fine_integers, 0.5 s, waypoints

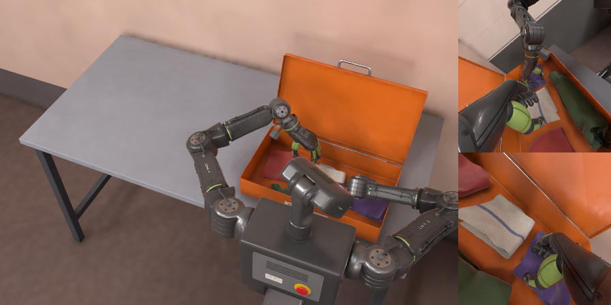R 462 -82 21, 2 -2 -100, 100 6 2, 46, tips 15 16 124, 21 77 125, 4 77 125, -12 78 122, -27 80 109. L 461 109 151, -6 -3 -100, 0 100 -3, 32, tips 15 -23 125, 21 -70 125, 4 -70 125, -13 -71 121, -28 -73 109. Base. Camera -771 -162 1562, 61 28 -74, 39 -92 -2
46233,-8179,2150,21354,22708,5,4634,1516,1595,12420,2102,7721,12534,366,7734,12495,-1248,7783,12167,-2714,8011,10914,46084,10889,15063,40,-30857,435,3166,1520,-2339,12461,2104,-7013,12529,398,-6998,12505,-1261,-7118,12147,-2788,-7271,10883,0,0,0

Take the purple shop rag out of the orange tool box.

46483,-8237,1969,21376,22733,-41,3468,1523,2244,12424,2104,7024,12537,370,7155,12483,-1246,7057,12170,-2718,7274,10915,46135,10864,15034,41,-30850,429,3181,1542,-2371,12470,2102,-7031,12533,398,-6978,12501,-1263,-7111,12151,-2780,-7256,10882,5,3,0
